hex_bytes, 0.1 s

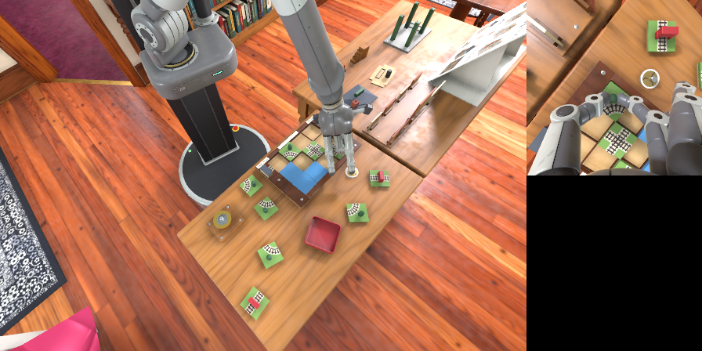R 204 710 463, 30 94 -14, -18 -9 -98, 9, tips 0 -18 175, 30 107 171, 0 14 178, -30 107 171. Base. Camera 753, -8 89 45, 100 9 0

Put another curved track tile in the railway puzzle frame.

8058017FA800800800FFF8007B281C80080080080086782E800800800800800800
